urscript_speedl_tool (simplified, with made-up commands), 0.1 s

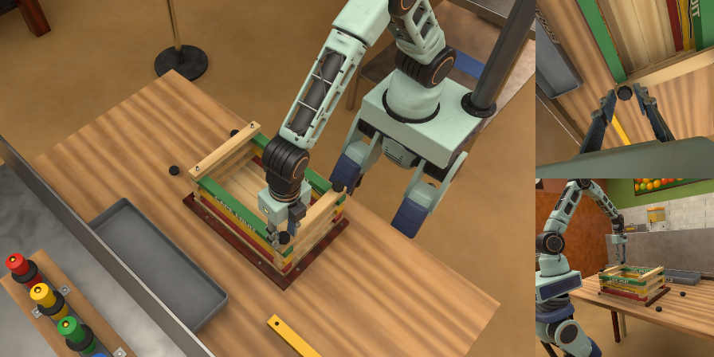R 28 971 537, 0 100 0, 78 0 63, 41. Base. Camera 1154, -1 81 58, 100 1 0

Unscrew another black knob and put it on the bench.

speedl(in_tool([0.000, 0.000, 0.000, 0.00, -0.01, 2.14]), a=5)
rq_move(180)
set_base([0.000, 0.000, 0.00])
